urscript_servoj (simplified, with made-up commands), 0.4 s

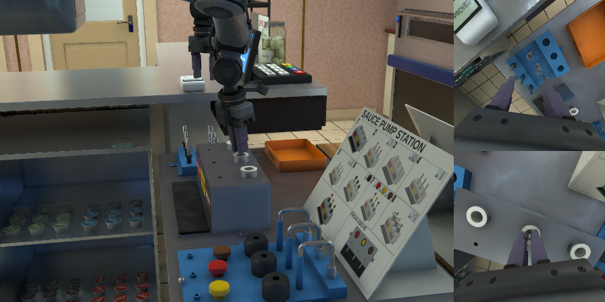R joints 80 12 -111 91 -60 -17 -42, 453 -6 152, 15 9 -99, 49 -87 0, 13. L joints 106 66 -121 111 -73 0 -2, 415 384 274, 0 0 -100, 70 -71 0, 55. Torso joints 580. Base. Camera 217 -1286 561, 15 94 -31, 99 -16 -2
right: servoj([1.4019, 0.2105, -1.9392, 1.5873, -1.0506, -0.2965, -0.7377])
right: rq_move(221)
left: servoj([1.8497, 1.1604, -2.1094, 1.9457, -1.2719, 0.0034, -0.0370])
left: rq_move(105)
set_torso([0.580])
set_base([0.000, 0.000, 0.0000])

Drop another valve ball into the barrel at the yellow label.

right: servoj([1.3972, 0.2116, -1.9441, 1.5872, -1.0408, -0.3093, -0.7410])
right: rq_move(229)
left: servoj([1.8497, 1.1613, -2.1094, 1.9460, -1.2717, 0.0038, -0.0376])
set_base([0.000, 0.000, 0.0002])
